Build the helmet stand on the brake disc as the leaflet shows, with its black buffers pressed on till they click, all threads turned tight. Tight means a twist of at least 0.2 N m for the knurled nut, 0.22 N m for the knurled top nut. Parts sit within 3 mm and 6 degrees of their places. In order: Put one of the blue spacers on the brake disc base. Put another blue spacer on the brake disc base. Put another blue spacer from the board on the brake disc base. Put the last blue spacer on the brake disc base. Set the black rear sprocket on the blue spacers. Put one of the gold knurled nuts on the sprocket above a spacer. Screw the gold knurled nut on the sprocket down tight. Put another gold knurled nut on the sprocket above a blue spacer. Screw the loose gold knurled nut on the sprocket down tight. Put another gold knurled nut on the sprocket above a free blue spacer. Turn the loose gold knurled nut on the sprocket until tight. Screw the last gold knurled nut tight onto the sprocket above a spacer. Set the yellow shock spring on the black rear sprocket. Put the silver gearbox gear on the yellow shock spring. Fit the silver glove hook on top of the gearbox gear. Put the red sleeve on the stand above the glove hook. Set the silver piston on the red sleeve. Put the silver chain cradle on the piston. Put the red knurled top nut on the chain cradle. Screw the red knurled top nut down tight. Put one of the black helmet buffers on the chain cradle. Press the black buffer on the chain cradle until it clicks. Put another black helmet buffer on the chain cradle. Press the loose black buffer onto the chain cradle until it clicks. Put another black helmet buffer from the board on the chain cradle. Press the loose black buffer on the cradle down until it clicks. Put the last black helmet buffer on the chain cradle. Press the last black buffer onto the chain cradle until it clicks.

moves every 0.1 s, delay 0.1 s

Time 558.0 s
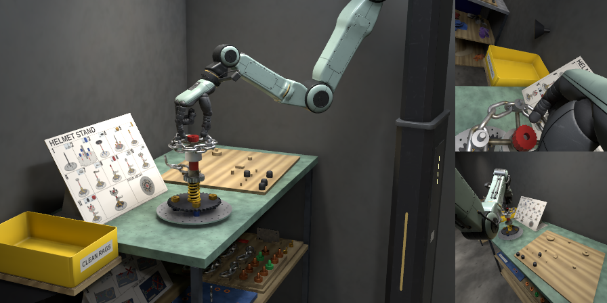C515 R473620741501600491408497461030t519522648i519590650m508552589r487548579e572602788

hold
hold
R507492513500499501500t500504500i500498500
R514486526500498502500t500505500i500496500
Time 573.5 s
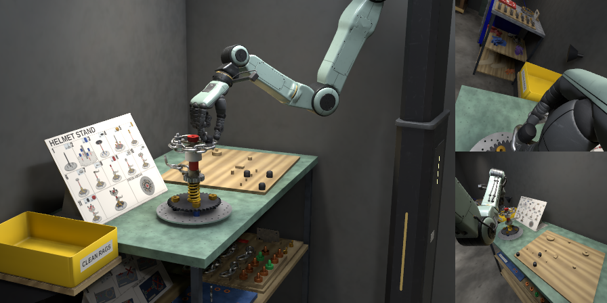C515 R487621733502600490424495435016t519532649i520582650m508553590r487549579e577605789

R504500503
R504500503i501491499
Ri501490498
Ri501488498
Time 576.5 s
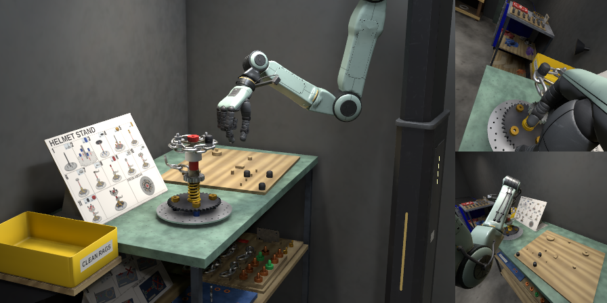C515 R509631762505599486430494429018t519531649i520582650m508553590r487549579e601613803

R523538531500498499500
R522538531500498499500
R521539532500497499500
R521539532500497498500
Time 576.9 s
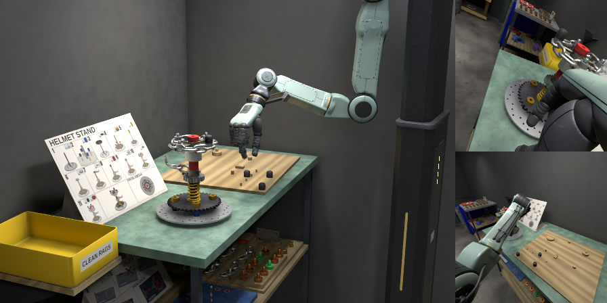C515 R519648776506599485432493427018t519531649i520582650m508553590r487549579e616614804

R520539531500497498500
R516537526501497498500
R512533518501498498500
R506524510
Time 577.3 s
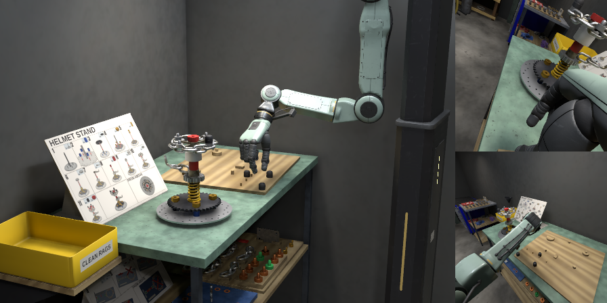C515 R527665790509598485435494424018t519531649i520582650m508553590r487549579e621614803

R502511504
hold
hold
hold
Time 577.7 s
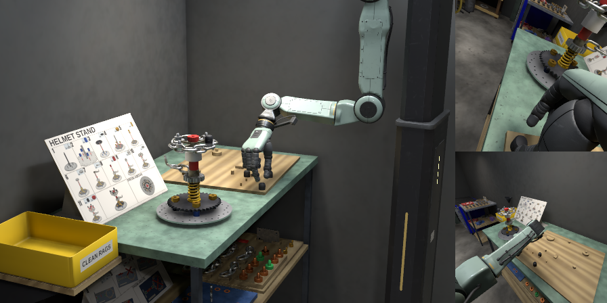C515 R529672792510598485436495423018t519531649i520582650m508553590r487549579e621614803

R500508500
R499516500t500503500i500498500
R499517500t500507500i500495500
R500515500i500495500
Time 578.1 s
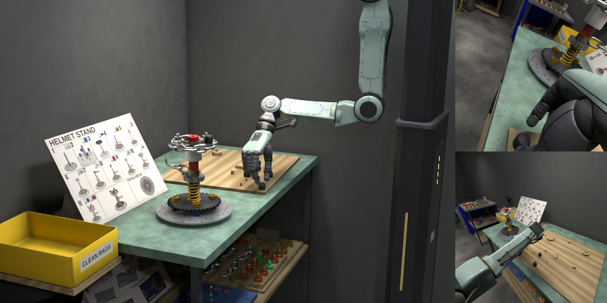C515 R529675792511598485436496423017t519531649i520582650m508553590r487549579e621614803

R500509500t500506500i500494500
Rt500505500i500494500
Rt500503499i500497499
Rt500508497i501492497m500500498r500500498
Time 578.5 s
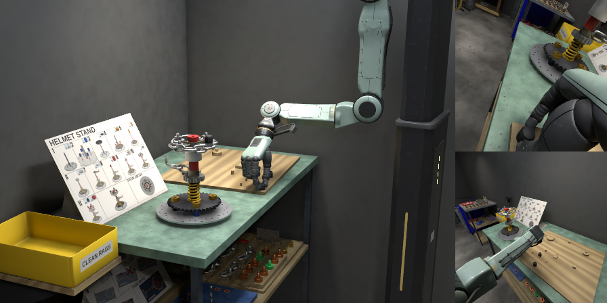C515 R529679792510598485436496423008t519537649i520577651m508552589r487549579e620614803

R500498500t501514495i502487495m500500496r500500496
R500485499t501516495i502486496
R498471497m500500496r500500496
R491461490m500500496r500500497
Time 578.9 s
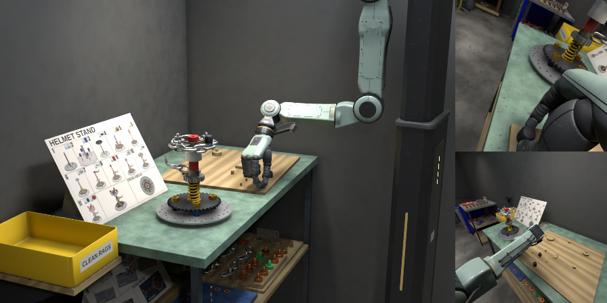C515 R529676792510598486436496423007t520538648i521576650m508553586r487549576e621614803

R484456482i502486496m500500496r500500497
R478456476m500500496r500501497
R475459473
R475459472m500500496r500501497
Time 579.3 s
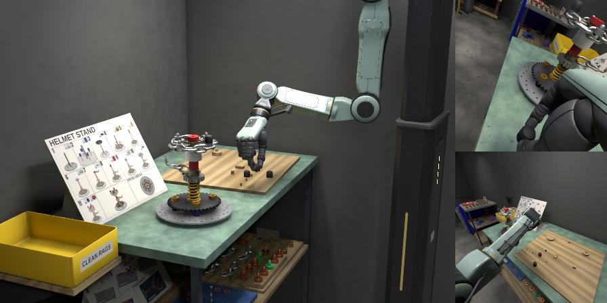C515 R523658785510599486436496423007t519539648i521576650m508553582r487549572e616614804

R476459472
R476459473499499500500m500500497r500501497
R475459473m500501498
R474460472
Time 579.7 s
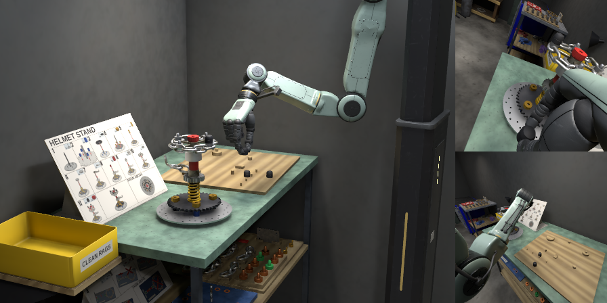C515 R512640773511598486436496423007t519539648i521576650m508553578r487550569e603613805

R473462471m500501499r499501499
R471465469
R468468468
R466474467
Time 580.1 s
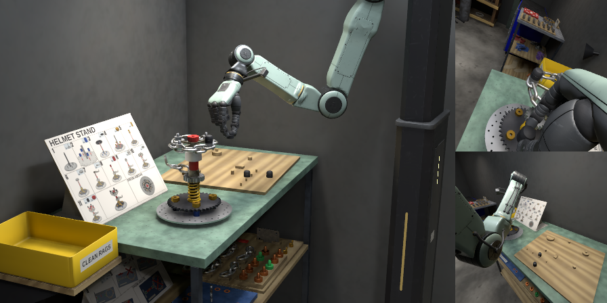C515 R500623760511598486436496423007t519539648i521576650m508554576r486551567e585609801

R463479466
R461483465
R459487466
R457492467
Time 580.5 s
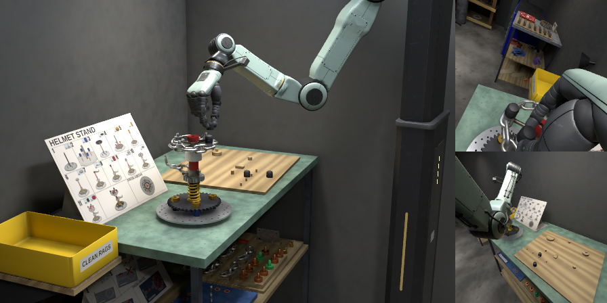C515 R484614745512598486437496423007t519539648i521576650m508554576r486552567e567600794

R458497468
R466506475500500501500
R476513484
R488511492
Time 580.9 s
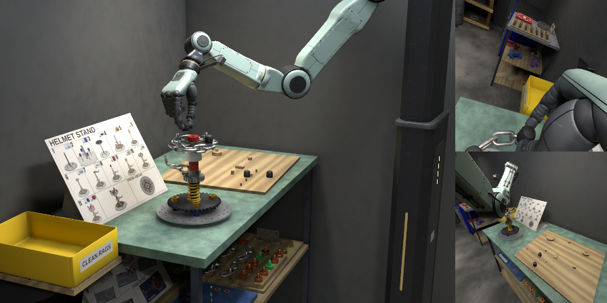C515 R467612731512598486437497422007t519539648i521576650m508554576r486552567e552589787

hold
hold
hold
hold
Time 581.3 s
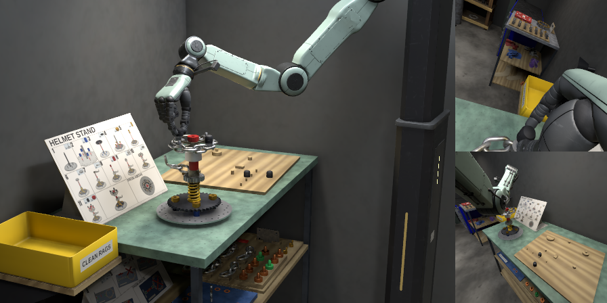C515 R464615729511598486437496423007t519539648i521576650m508554576r486552567e551587786

hold
R499506501
R500511501t502511497i502489497
R501513500t501504499i501496499
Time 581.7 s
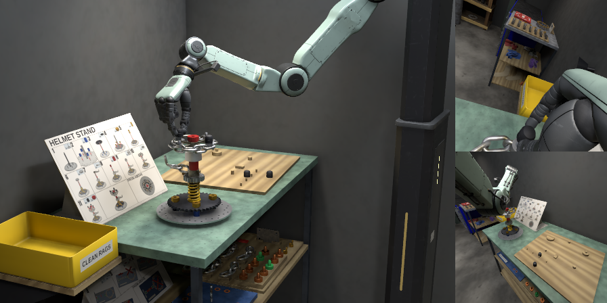C515 R463616729511598486437496423007t519539648i521576650m508554576r486552567e551588786

R500512500t500499500i500501500
R500508500
R500501500t500499500i500501500
R500493500i500501500
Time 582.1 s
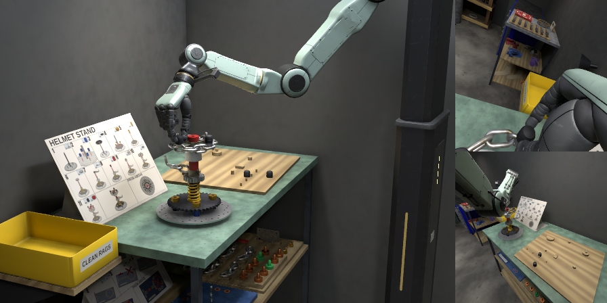C515 R463621729511598486437496423010t520537649i521577650m508554576r486552567e552589786

R500488500t500498500i500502500
R500490500i499502500
Rt500498500m500500501r500500501
Rt500498500i499500500m500499506r500498506
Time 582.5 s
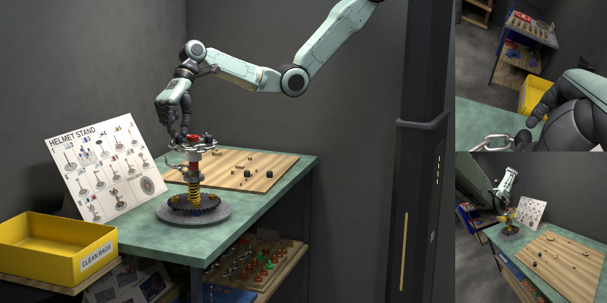C515 R463617729511598486437496423012t520535649i521579650m508554576r486552567e552588786

Rt500498500m500498508r501497508
R501499500500500501500t500502500i500498500m500499512r501498511
R502495499501500505500t500505500i501494500
R503491499502501509500r500500504
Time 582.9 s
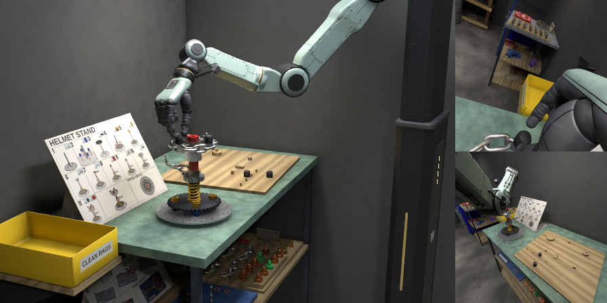C515 R463617729510598486437496423013t519534649i520580650m508552584r487549575e552588786

R502493499502501507500t500504500i501494500
R501497499500500503500t500504500i501494500
Ri500495500
R499501501500500500500t500504500i501494500
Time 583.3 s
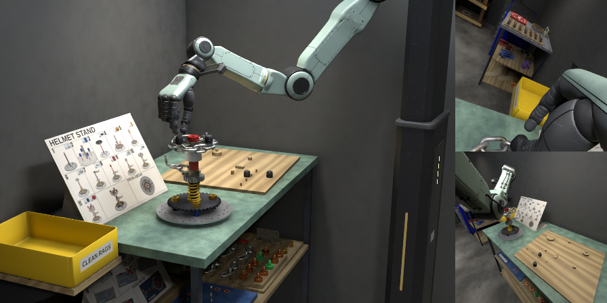C515 R464614729501599488437491423004t520540649i521572650m508553589r487549579e555591786

Rt500504500i501494500
Rt500504500i501494500
R501502500t500504500i500495500
R500506500t500504500
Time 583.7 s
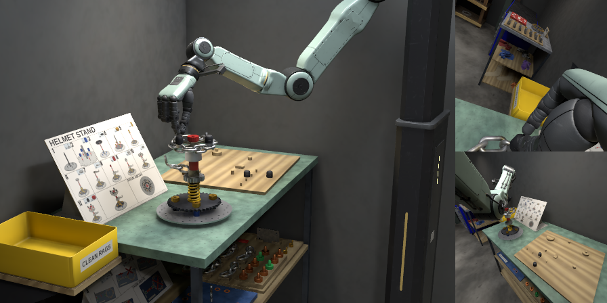C515 R464615729501599488437491423000t520544649i522565651m508553589r487549579e555591786

R500509500t500504500
R500510500t500501499i501498499
R500512500t501516494i503484494m500500498r500500498
R500516500t503528488i505472487m500499496r500500496
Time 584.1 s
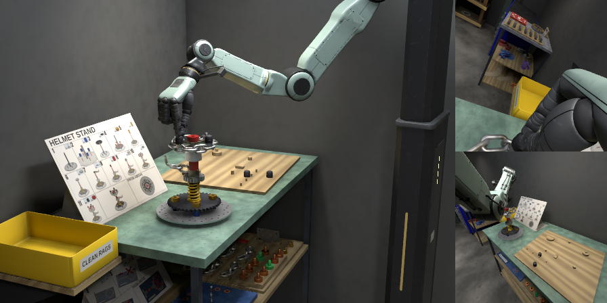C515 R464616729501599487437491423000t520547649i522562650m508553589r487549579e556591786

R500517500t504533485i506469484
R500518500t504538482i507463479m500500496r500500496
R500519500t503533485i506467482m500500496r500500497
Rt503529488i505471486m500500496r500500497
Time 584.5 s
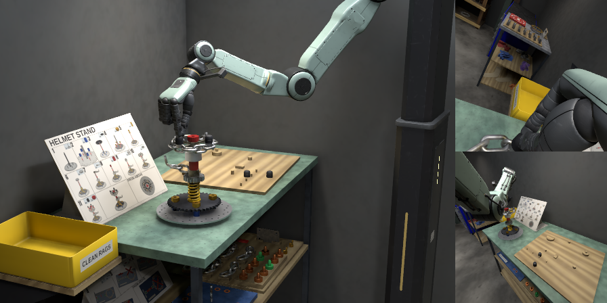C515 R464617728500599487437489423000t520547648i523561650m508552585r487549575e556591786

Rt502524491i504476489m500500496r500501497
Rt502519493i503481492m500501497
R500518500t501516494i502483493m500501499r500501499
R500509500503499497500t500511496i501489495m500500502r500500502
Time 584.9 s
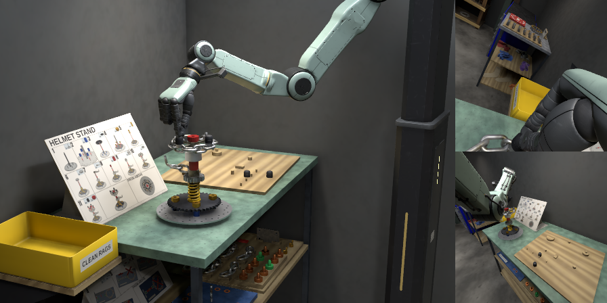C515 R463617729499599487437489423000t520547648i523561650m508553580r487550571e556591786

R499499499505499496500t501505499i501496499m500500507r500499506
R498498499t500496501i499504500m500499509r500499507
R500498500501500499500t500492501i499510500m500500507r500499506
Rt500489500i499512500
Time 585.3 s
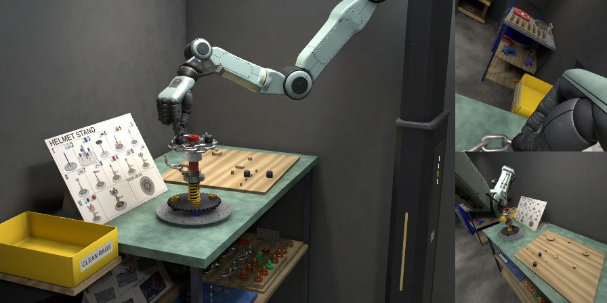C515 R463616728503600491437495422000t520547649i522563651m508552586r487549576e554590785

Rt500486500i498516500
Rt500491500i499510500
hold
Ri500501499
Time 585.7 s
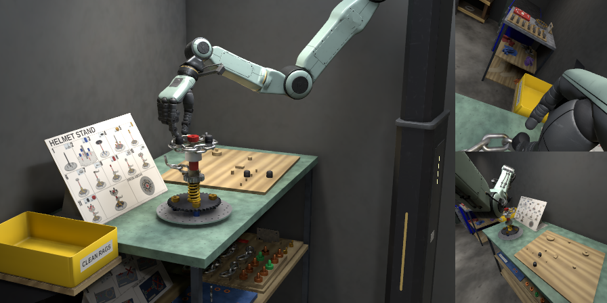C515 R464616729503600491437495422013t519534649i521579651m508553590r487548580e554590785

hold
hold
R500501501
R500505500
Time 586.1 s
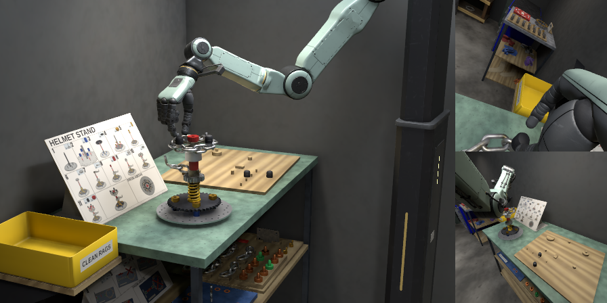C515 R464616729503600491437495422015t519532649i521579650m508553590r487548580e554590785

R500509500
R500510500
R500509500
R500506500
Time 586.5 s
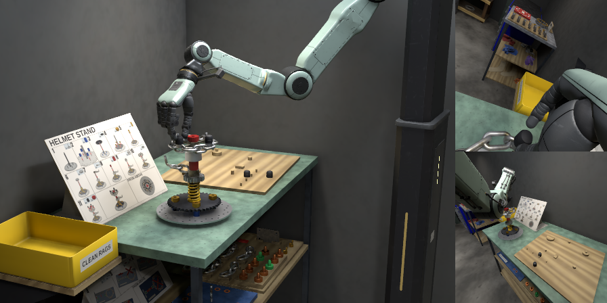C515 R463619729504600491437495422015t519532649i521579650m508553590r487548580e555590785

hold
hold
Rt500503500i500499500
Rt500506500i500496500
Rt500506500
